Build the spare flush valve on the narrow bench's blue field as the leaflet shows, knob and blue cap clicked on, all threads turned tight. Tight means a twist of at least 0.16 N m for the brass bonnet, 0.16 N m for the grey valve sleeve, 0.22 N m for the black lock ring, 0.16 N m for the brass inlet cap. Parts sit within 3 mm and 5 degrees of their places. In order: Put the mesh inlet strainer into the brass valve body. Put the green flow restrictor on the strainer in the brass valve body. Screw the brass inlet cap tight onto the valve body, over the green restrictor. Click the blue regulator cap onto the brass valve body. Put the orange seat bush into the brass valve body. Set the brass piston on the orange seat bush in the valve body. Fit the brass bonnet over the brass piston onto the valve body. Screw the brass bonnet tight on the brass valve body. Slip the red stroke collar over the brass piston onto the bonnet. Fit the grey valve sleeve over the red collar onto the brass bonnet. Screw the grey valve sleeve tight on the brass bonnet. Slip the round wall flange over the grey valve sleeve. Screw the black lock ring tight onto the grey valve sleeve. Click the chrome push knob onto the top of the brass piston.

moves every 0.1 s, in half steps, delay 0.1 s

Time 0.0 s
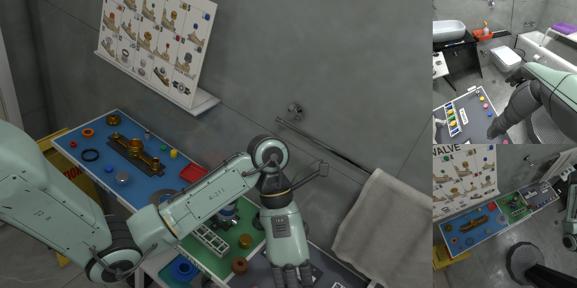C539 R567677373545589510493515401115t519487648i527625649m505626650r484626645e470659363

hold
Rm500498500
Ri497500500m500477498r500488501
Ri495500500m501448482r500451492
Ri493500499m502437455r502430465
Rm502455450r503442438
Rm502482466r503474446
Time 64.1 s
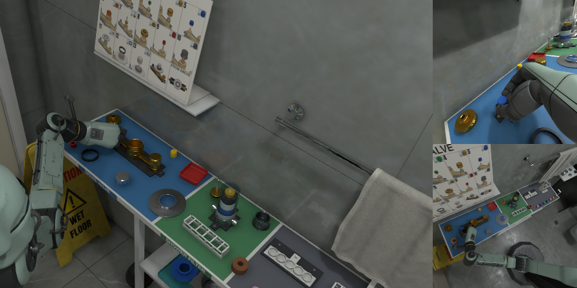C539 R439731534514564575598500482014t519532649i521578650m508552582r486548573e417712411

Rt501496500i499505500r500500505
Rm499500503r500500504
R499498496t500501500
R498486484t500497500i500504500m500500503r500500502
R494476472500498500500t500494500i500507500m500500503r500500501
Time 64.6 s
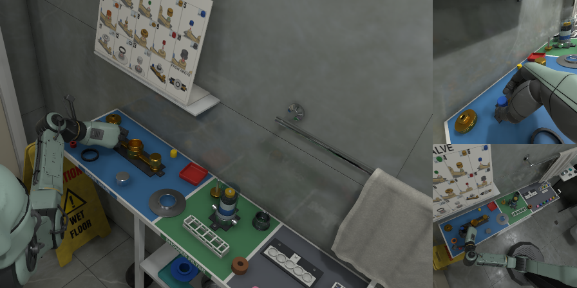C539 R439731533514565575598500482023t520527649i520585650m508552586r486548579e417712410

R484478473500492500500t500490500i499509500
R474486480500484500500t500491500i499509500m500500502
R457494489502474499500
R445500495502468499500
R444510501502464499500
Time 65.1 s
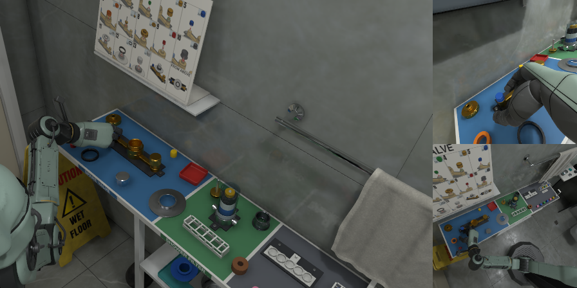C539 R430727528502564577600500497040t519516649i519597650m508552590r486548580e417718403

R448518508500464500500
R457530516500466500500
R464536520500468500500
R477532521498476501500
R487522520499484502500
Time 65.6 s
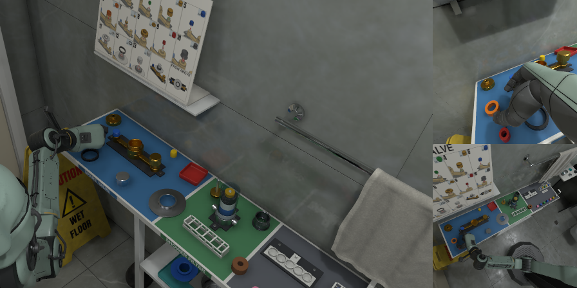C539 R417734531479565573596499529040t519515649i519597650m508552590r486548580e418723397

R495512512501492502500
hold
R500500500
hold
R499502502t500504500i500498500
R496508514t500507500i500495500
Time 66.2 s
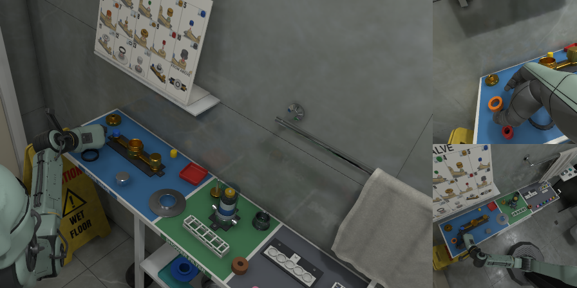C539 R415736534475564572594500533040t519515649i519597650m508552590r486548580e419722398

R492514525
R492516529t500504500i500494500
R490516525t500504500i500494500
Ri500493500
R499502502t500504500i500493500
